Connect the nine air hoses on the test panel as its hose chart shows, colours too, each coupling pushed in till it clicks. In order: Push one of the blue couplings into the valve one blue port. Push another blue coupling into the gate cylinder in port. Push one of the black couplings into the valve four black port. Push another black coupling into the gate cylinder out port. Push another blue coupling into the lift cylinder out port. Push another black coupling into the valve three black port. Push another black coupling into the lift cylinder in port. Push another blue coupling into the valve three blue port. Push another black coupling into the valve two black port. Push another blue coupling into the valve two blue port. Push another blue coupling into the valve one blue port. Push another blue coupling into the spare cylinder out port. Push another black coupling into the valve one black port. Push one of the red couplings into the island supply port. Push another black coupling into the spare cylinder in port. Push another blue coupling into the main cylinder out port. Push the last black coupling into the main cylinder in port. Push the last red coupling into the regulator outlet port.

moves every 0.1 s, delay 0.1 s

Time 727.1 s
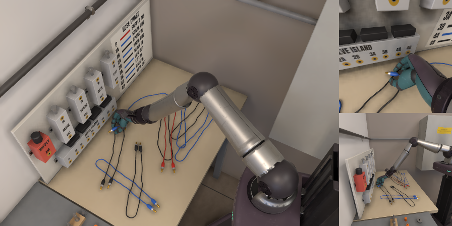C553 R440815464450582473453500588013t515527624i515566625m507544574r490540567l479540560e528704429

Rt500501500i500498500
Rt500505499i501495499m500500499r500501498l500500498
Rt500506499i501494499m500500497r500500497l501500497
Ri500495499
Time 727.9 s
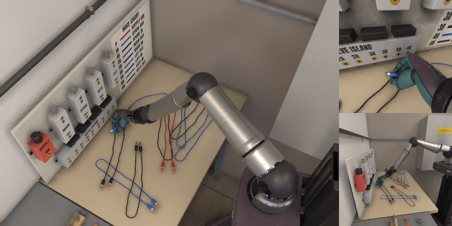C553 R440815465451583473453500588009t516530624i516564625m506544573r491540565l479539559e528704428

Ri499504500
hold
hold
Ri500499500
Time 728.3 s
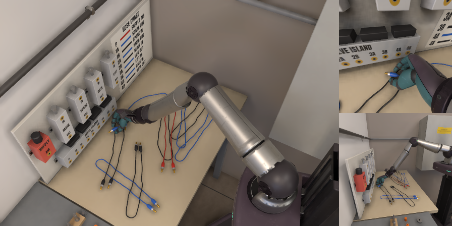C553 R440815465451583473453500588013t516528624i515567625m506544574r491540566l479539559e528704428

Rt498497500
hold
hold
hold
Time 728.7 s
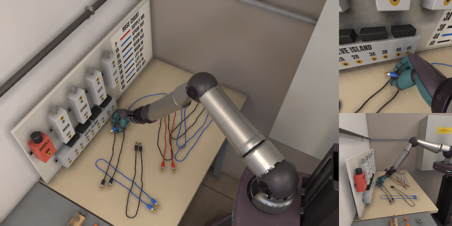C553 R440815465451583473453500588013t516527624i515566625m506544574r491540566l479539559e528704428

Rt497498501
Ri500499500
hold
R501501499t497498500
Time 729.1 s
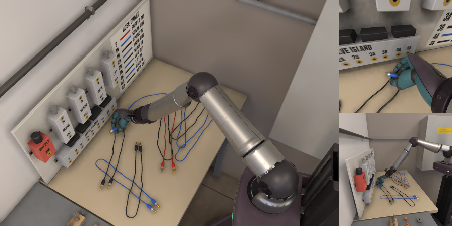C553 R440815465451583473453500588013t515527625i515566625m506543574r491540566l479539559e528704428

hold
hold
hold
Rt498499500
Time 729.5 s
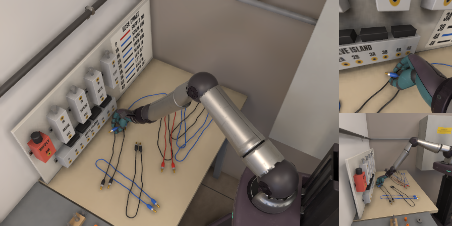C553 R440815465451583473453500588013t515527625i515566625m506543574r491540566l479539559e528704429

hold
hold
hold
Rt497499500
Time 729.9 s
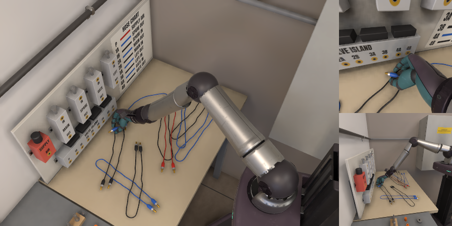C553 R440815465451583473453500588012t515527625i515566625m506543574r491540566l479539559e528704429

hold
hold
hold
hold
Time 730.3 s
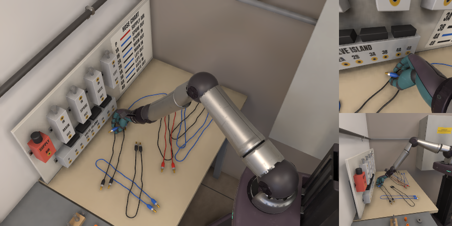C553 R440815465451583473453500588012t515527625i515566625m506543574r491540566l479539559e528704429

Rt498500500
hold
hold
Rt497500500
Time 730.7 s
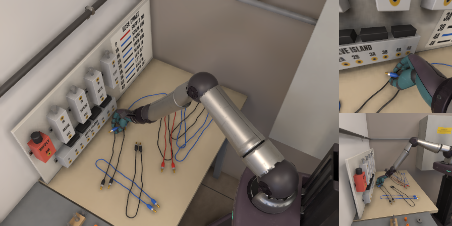C553 R440815465451583473453500588012t515527625i515566625m506543574r491540566l479539559e528704429

hold
hold
hold
hold
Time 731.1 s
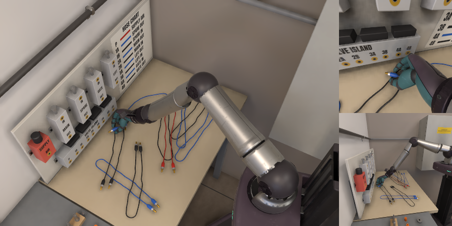C553 R440815465451583473453500588012t515528625i515566625m506543574r491540566l479539559e528704429

hold
hold
R500501499t499505500i500495500
R499501498t500506500
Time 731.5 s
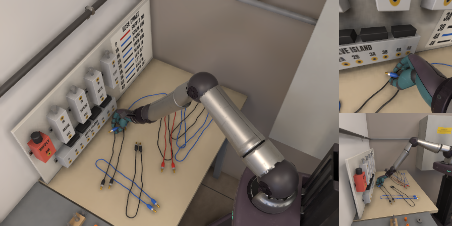C553 R440815465451583473453500588012t515528625i515566625m506543574r491540566l479539559e528704429

Ri500495500
R499502499t500507499i501495500
Ri500495500
Rt499506500i501495500
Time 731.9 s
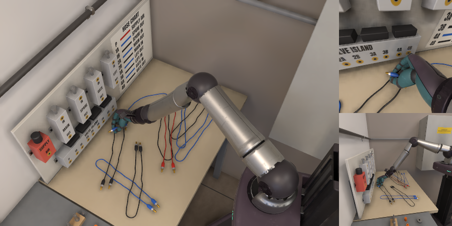C553 R440815464451583473453500588004t516533625i516559626m506543574r491540566l479539559e528704428

Rt499505499i500495499
Rt500511497i502490497m500500498r500500498l500501498
Rt500516495i502484495m500500497r500500497l501500497
Rm500500497l501501497
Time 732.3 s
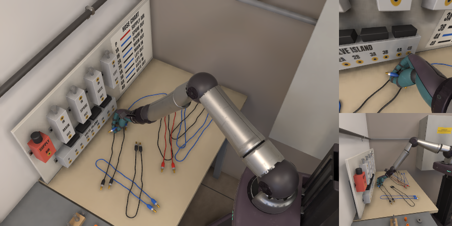C553 R440815464451583473453500588002t516534625i516558626m506544573r491540565l479539558e528704428

Rm500500497r500500497l501501497
Rt500516495m500500497r499500497
Rm500500497l500500498
Rm500500497r500500497l500500498
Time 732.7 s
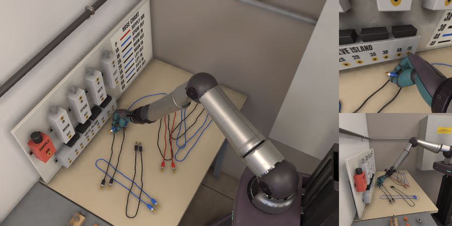C553 R440815465451583473453500588002t516534625i516557626m506544569r490540561l479540555e527704428

hold
Rm500500497r500501497l500501498
hold
Rm500500497l500501498
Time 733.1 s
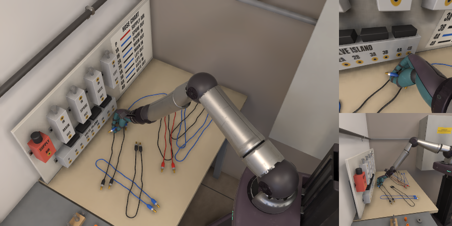C553 R440815465451583474453500588002t516534625i516557626m506544566r490541558l479541553e527704428

Rr500501499
hold
Rm500501498r500501499
hold
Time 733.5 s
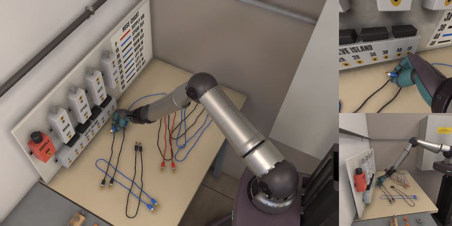C553 R440815465451583474453500588002t516534625i516557626m506544564r490542557l478541551e527704428

hold
hold
hold
hold
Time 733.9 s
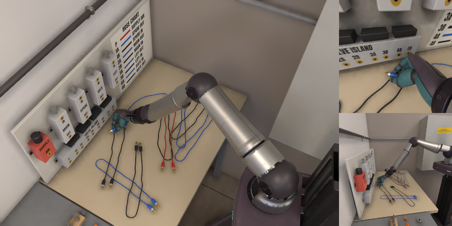C553 R440815465451583474453500588002t516534625i516557626m506545562r490542556l478541551e527704428

hold
R508493494t500518494i503484494r499501499
R516485489500501501500t500520494i503482493
R531475480499504503500
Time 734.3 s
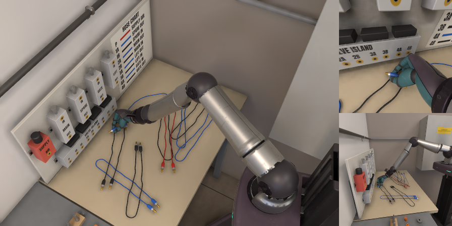C553 R441814464451583473453500588002t516534625i516557626m506545562r490543556l478542551e527704428

R543468472498508506500t500515495i502486495
R554471465496513509500t500511497i501490497
R558478461495517512500t501512496i502489496m500500501
R557487462495520513500t501514496i502487495e497475480
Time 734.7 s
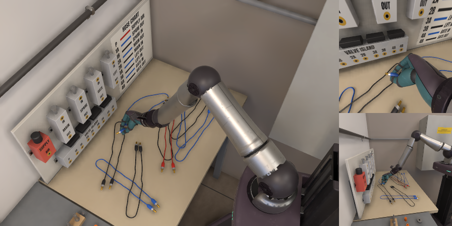C553 R453806456443579476460500592002t515534625i516558627m506545562r490543556l478542551e528690422

R553493464496522513500t501515495i503485494
R545496468498523511500t501517495i503483494
R536497474499525508500t502518494i503482493m500500499
R522497483500526503500t502519494i503481493
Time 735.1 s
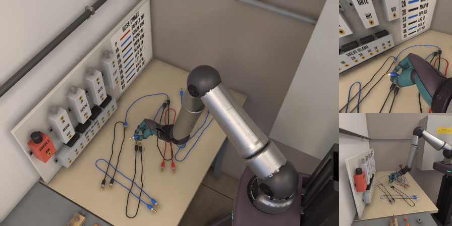C553 R468803446429570487482500598002t514535625i516558626m506545563r490543556l478542551e526684416

R509497492500526500500
R495499502500526499500
R484502510500526500500
R474503520500527500500
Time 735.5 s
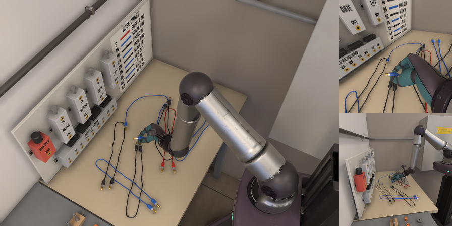C553 R471802445428569507510500600001t514535625i517558626m506545562r490543556l478542551e521683409

R466503529500527500500
R459499538499526497500t504518494
R454496545498523495500
R452494544496518494500
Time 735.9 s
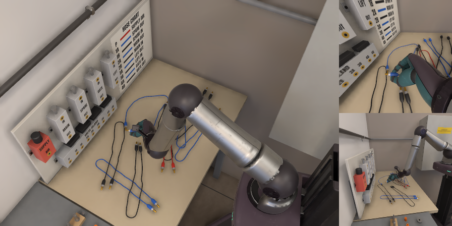C553 R461803455434570527537499593002t515535625i517558626m506545562r490543556l478542551e513686401

R453494540496513495500
R460495531497508497500
R469497523498505498500
R481498514t503517494i501483493
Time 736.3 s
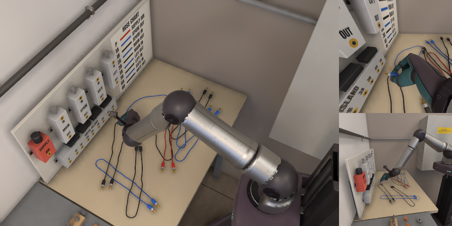C553 R447802467441574534549500587002t515535625i517558626m506545562r490543556l478542551e509692400

Rt503512496i501488495
Rt503510497i501490497m500500501
Rt502510497r500500501l500500501
Rt501510497
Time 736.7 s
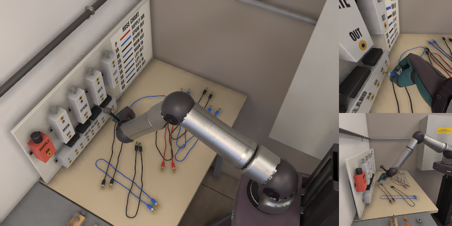C553 R443801469443575534551500586002t516535625i516558626m506545563r490543556l478542551e509696402

Rm500500501
hold
hold
hold
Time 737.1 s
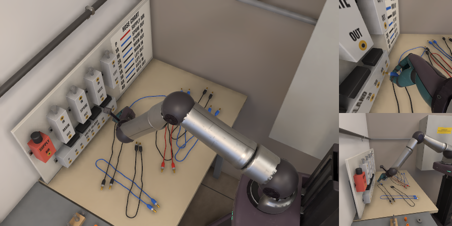C553 R443801470443574534551500586002t516535625i516559627m506545564r490543557l478542552e509696402

hold
R500501500501499501500
R498502501501499502500
R497503502501499502500
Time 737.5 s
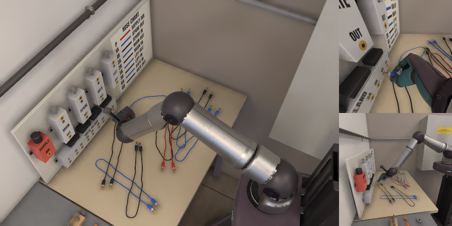C553 R443802470442574534550500586002t516535625i516559627m506545564r490543557l478542552e509696402

R496501503t500510497i502488496
R497500502
R499499501501500501500
hold
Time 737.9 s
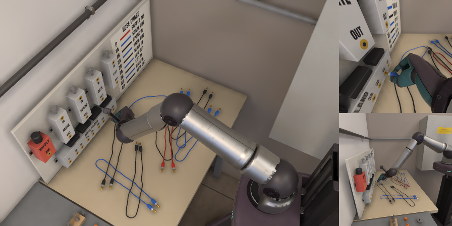C553 R441802470441573534550500587002t516534625i516558626m506545564r490543557l478542552e508697402

hold
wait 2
R500499500
hold
R499499501
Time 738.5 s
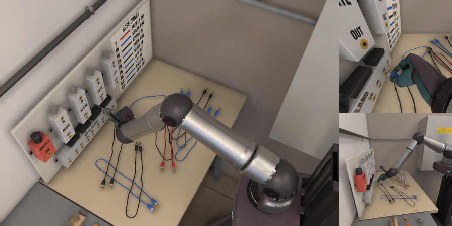C553 R441802470440572535550500587002t516534625i516558626m506545564r490543557l478542552e508698402

hold
hold
hold
hold
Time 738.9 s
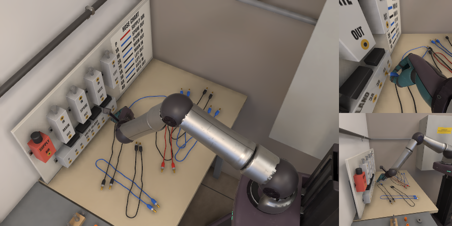C553 R441802471441572535550500587002t516534625i516558626m506545564r490543557l478542552e508698402

Rt499511497
hold
R500499500
hold
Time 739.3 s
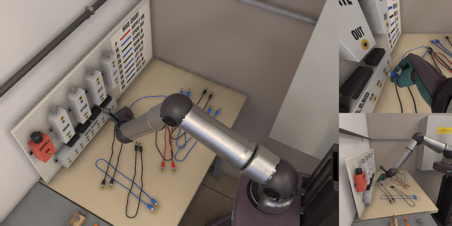C553 R441802471441572535550500587002t515534625i516558626m506545564r490543557l478542552e508698402

hold
hold
hold
Rt502511497i502487496
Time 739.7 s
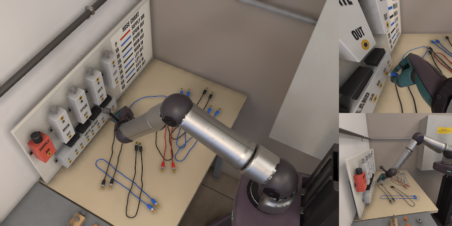C553 R441802471441572535550500587002t514535625i516558626m506545564r490543557l478542552e508698402

Rt502510497i502488496
R500499500
R499499500
hold
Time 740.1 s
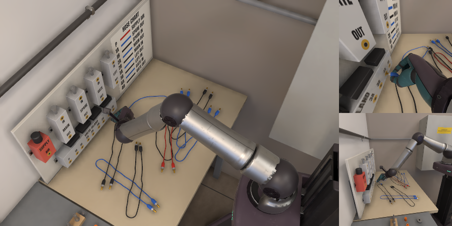C553 R441802471441572535550500587002t515534625i516558626m506545564r490543557l478542552e508698402

hold
Rt501512496i502487495m500500499
R500500500t501514496i502485495r500500499l501500499
Rt502516495i503483494
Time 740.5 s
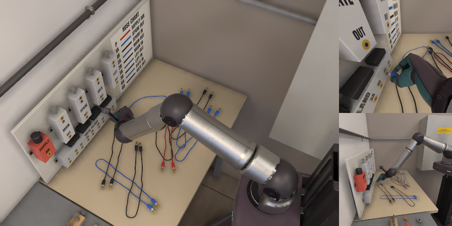C553 R441802471441573535550500587002t515535625i516558626m506545564r490543557l478542552e508698402

Rt502517494i503482493
Rt502519494i503480492
Rt502519493i504479491r500501500
R500499500i504479492
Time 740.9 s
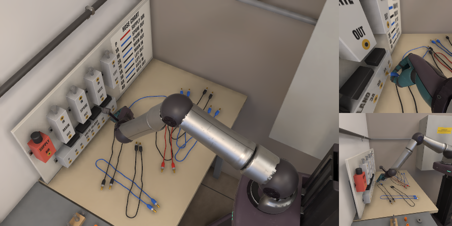C553 R440802471441572535550500587001t515535625i516558626m506545563r490542556l478542551e508698402

R499499501
hold
hold
hold
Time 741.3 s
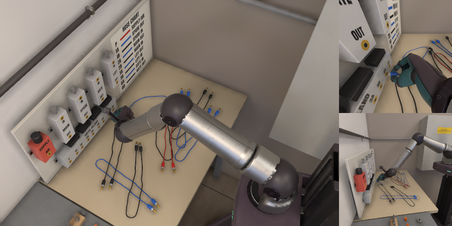C553 R441802472441573535550499586000t514536624i520558627m506545563r490543556l478542551e508699402

R498500497501503503500
R498501496502507505500
R497502495503509507500i499480492
R497502495503509507500
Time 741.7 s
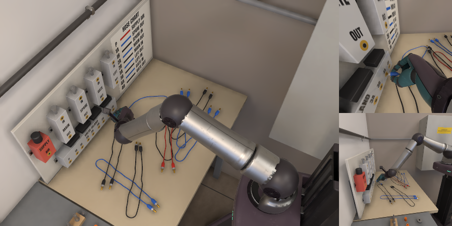C553 R441802471440571538554500584000t514536624i520558627m506545563r490543556l478542551e507699402

R496501496503506505500
R497500499
hold
R497499501
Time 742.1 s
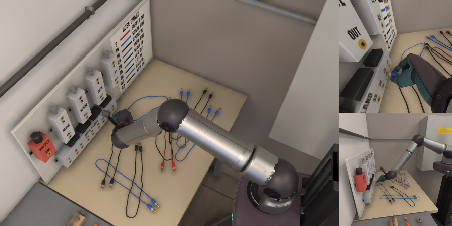C553 R440803470440567544559500580001t514536624i516558626m506545563r490543556l478542551e505702400

hold
R497499501
hold
hold
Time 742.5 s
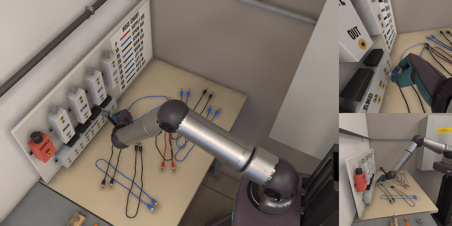C553 R440803471440567544560500580001t514536624i516559626m506545563r490543556l478542551e505703400

hold
R497498501t504521492i504476490
Rt504522492i505475490
R497498502i504475489
R497498501t503523491
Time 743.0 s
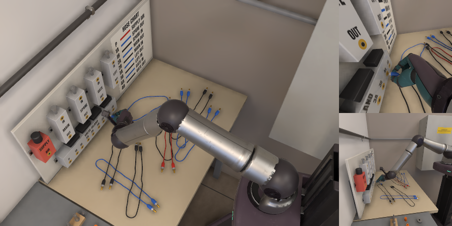C553 R439803471440566545560500580000t514536624i517559627m506545563r490543556l478542551e505703400

R498498501
R497498501
hold
hold
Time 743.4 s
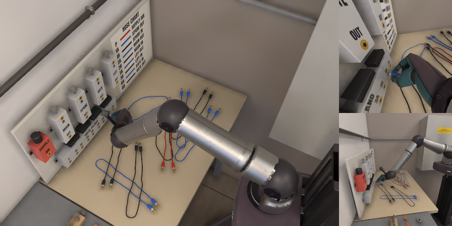C553 R439803471440567544560500580000t513537624i516559626m506545563r490543556l478542551e505703400

hold
R500499500t504520493i504477491l500500501
R502499499500500502500t503510496i502488495m500499505r500500503l501499503
R505500498501500507500t502498499i500500498m500497507r500496506l501498507
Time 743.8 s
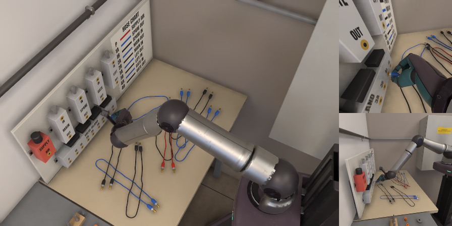C553 R439803471440566544560500580000t513537624i515559626m506545563r490543556l478542551e505703400

R508501497501500514500t502494500i500504499m500499506r500496507l500499505
R513503495501500520500t502494500i500504499r500498506l500499503
R516503494501501523500t501495501i499504500m500500502l500500502
R515504494501501523500t500498500i499502500m500500502
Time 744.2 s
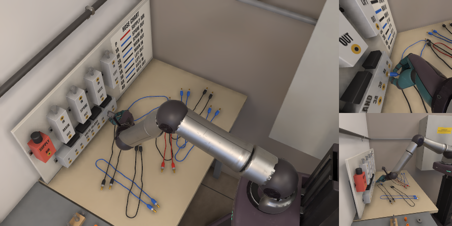C553 R440803470431557545559508580007t515531624i516562625m507543570r490539564l478540557e505702399

R512504495501501522500t500500501m500500502r500501501l500500502
R508503497501500517500t500501500i500499500m500500502
Rm500500502
hold
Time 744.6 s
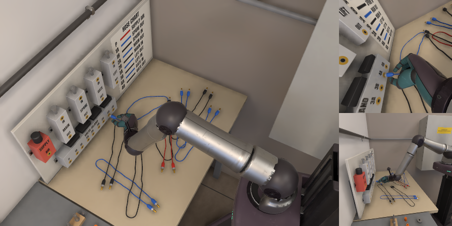C553 R443804469421540546557519580009t515530625i515564625m507543573r490540566l478540559e504703398

hold
hold
hold
R501500499t500505500i501496500
hold
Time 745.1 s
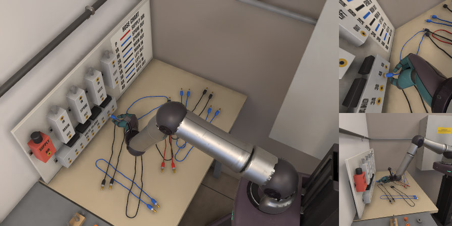C553 R444804469420538546556521580008t515530624i515563625m507543574r490540566l478540559e504703399

Rt500505500i500496500
Rt500505500i500496500
Rt500504500i500496500
Rt500505500i501495500
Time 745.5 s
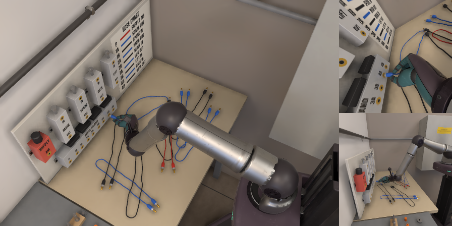C553 R444804469420538546556521580000t515537625i516558625m507543574r490541566l478540559e504704399

Rt500503499i500497499
Rt500508497i501492497m500500499r500500499l501500499
R499499501t501513496i502488496m500500497r500500497l501500497
R498498501t501513496i502488496
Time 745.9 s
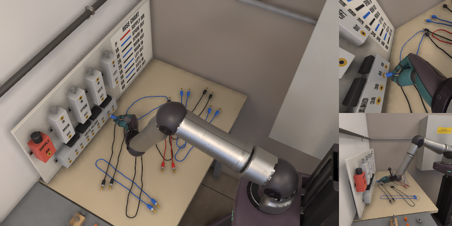C553 R444804469420538546556521580000t515538624i516556625m507543573r490541565l479540559e504704399

R497498502i502488496m500500497r500500497
R495497502t501514495i502486495m500500497r500500497l500500498
R494497503t502516494i503484494m500500497l500500498
R492497503t502517493i503482493m500500497r500500497l500501498
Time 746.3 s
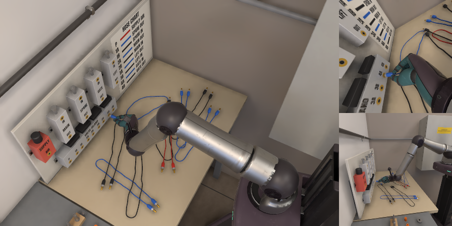C553 R443804469420539546556521580000t514539624i516556626m507543569r490540561l479540556e504704399

R491497504t503518493i504481492m500500497l501501498
R489497504m500500497r500501497l500501498
R488496504m500500497l500501498
R485494503t504512496i494487495r500501498l500501498
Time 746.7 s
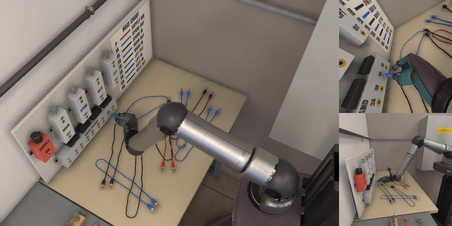C553 R443804470421539547557521579000t513545622i526551624m507544565r490541558l479541553e504704399

Rt504504499i492495498m500501499r500501499
Rt504501500i492498499m500501501r500501501l500499501
Rm500500503r500500502l500499502
Ri500494498r500500503l500499503
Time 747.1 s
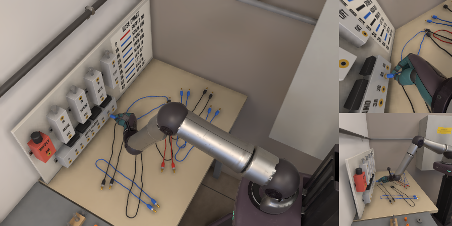C553 R442803470421539547557521579000t508547621i517554625m507544565r490542558l478541552e504704399

Rt508501501i501491497
Rt508501501i502489497
Rt508503500i502487496r499500499l501500500
hold
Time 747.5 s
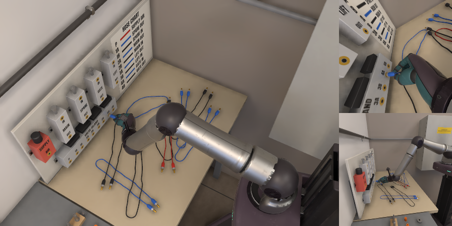C553 R441804470421539546557521580000t508548621i516556626m507544567r490542560l478540555e504705399

R495495500t508506498i503485494m500500499r500500498l500500499
Rt508507498i503484494m500500498l500500498
Rt508508497i503483493r500501498l500501498
Rt508509497i503482493m500501498
Rt508510496i503481492
R498495500t508506498i502485494m499500500
R502496499t506495501i499494497m500499505r500499504l500500502
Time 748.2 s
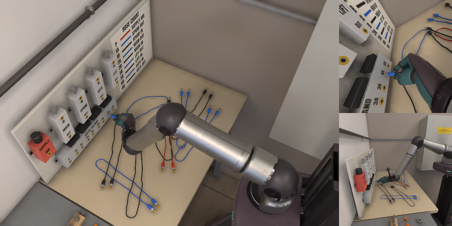C553 R441804470421539546557521580000t509549621i519556626m507545564r490542557l478541552e504705399

R504497499t506484503i498505499m500498508l500499504
Rt506482504i498508500m500499507r500498507l501498506
Rt506482503i498509500m500500506r500499505l501498505
Rt506488501i499505500m500500504r500499503
